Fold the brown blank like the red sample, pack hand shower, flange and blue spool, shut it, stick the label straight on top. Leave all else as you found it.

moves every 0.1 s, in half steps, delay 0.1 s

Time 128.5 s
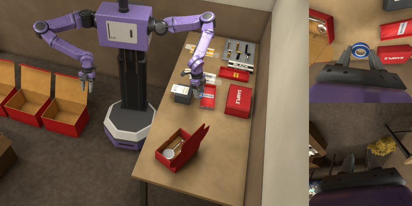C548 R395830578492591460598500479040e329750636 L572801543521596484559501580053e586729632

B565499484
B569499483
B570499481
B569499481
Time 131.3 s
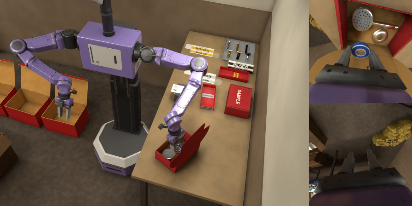C548 R369830525487591462595500468040e310750589 L538828467519597482570500572053e565747547

hold
hold
L500498498
hold
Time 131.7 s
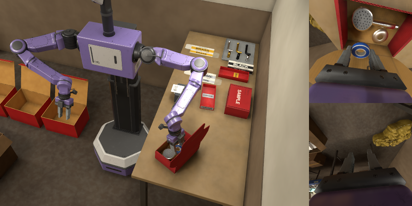C548 R369830525487591462595500468040e310750589 L538828467519597482570500572053e565747547

L500498498
hold
hold
L502534498
L506568495500498500500
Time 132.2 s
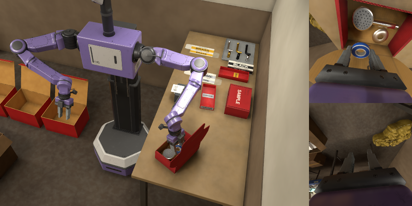C548 R369830525487591462595500468040e310750589 L538828467519597482570500572053e565747547

L507598493
L509602491
L509598493
L508586495
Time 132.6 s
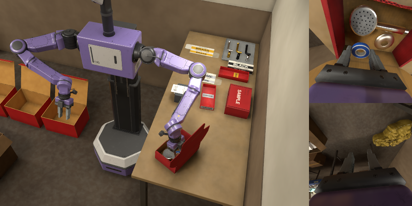C548 R370830525487591462595500468040e310750589 L539844466519597482569500573053e564754544

L504566498
L502544500
L500524500
hold
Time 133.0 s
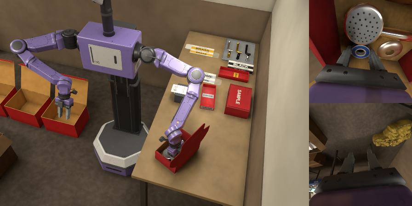C548 R369830525487591462595500468040e310750589 L540855465519597482569500572053e562760541

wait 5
L498502500
hold
hold
R510462459500464498500 L500500500500498500513
R520426418500428498500 L500498500
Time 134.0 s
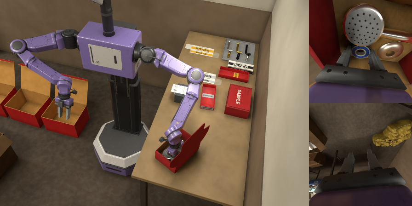C548 R369830525487591462595500468040e310750589 L540855465519597482569500572053e561761541

R526392385500400496500 L500496500
R528386379500394496500e506460481 L500490498
R528384379498392496500e516470460 L500476500
R528384380498390496500e526476439 L498454500
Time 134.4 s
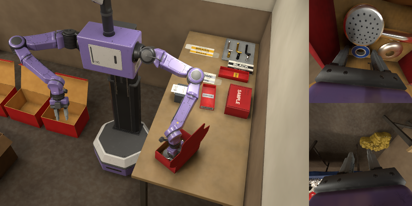C548 R373816510507592461599498514040e311743587 L540855465519597482568500573066e561760541

R528384384500390496500e536478422 L494420505
R526384387501390494500e554480400 L489390507500502500500
R527382389501390494500e574486382 L473372507500510500500
R525388395499396494500e592486376 L454370499498524500500
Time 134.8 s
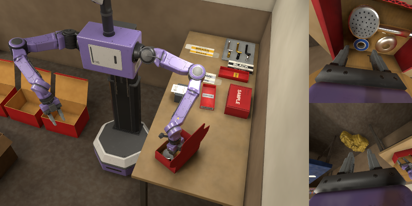C548 R377796490530592474571496570040e316740575 L539844466519596482569500573066e563755543

R519422428499426494500 L418386486496554500500
R510462463500460496500 L386400472494582501500
L360410464492602501500
R496498500498498500500 L347412462490608501500
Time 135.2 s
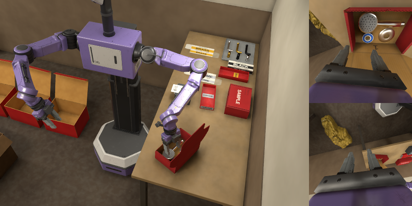C548 R381781475542590493530494595040e329738559 L528823464513596476585502553066e565749545

L343414462490608501500
R498500500 L345416462490608503500e463530437
L345418462490610503500
L347418464490610503500
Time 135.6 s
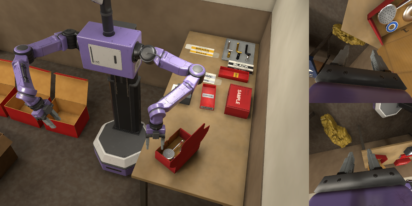C548 R380781476542590492529494596040e329738558 L501809458494594468600503492066e561754538

L346418468492610505500
L346416470495610509500
L344414472497610510500
L346414472497610512500
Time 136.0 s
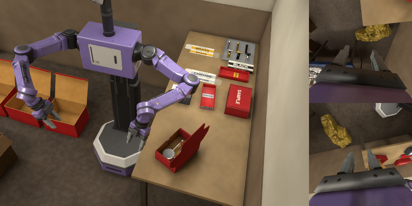C548 R381781475542590492529495595040e329738558 L476795452472593475575504434066e550759524

L348416473497610512500
L353418475497608512500e338476412
L361420476497604510500e321460426
L369424479497598508500e310444447
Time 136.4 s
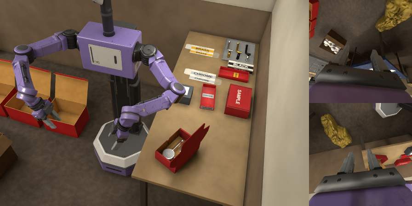C548 R381781475542590492529495595040e329738558 L450780447457590498519507402066e527757507

L400444486497574506500
L441468494498542504500
hold
hold
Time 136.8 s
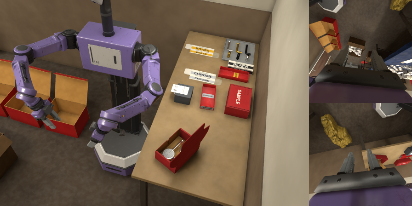C548 R380782475542590492529494595040e329738558 L431770444457588519471506404066e499748500

hold
hold
hold
hold
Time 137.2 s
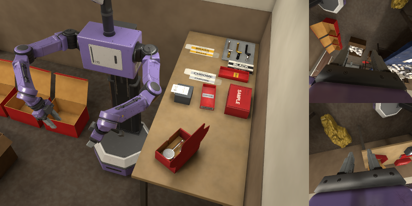C548 R381781475542590492529494595040e329738558 L432770444456588519471506405066e499748500

L498500500
hold
hold
hold
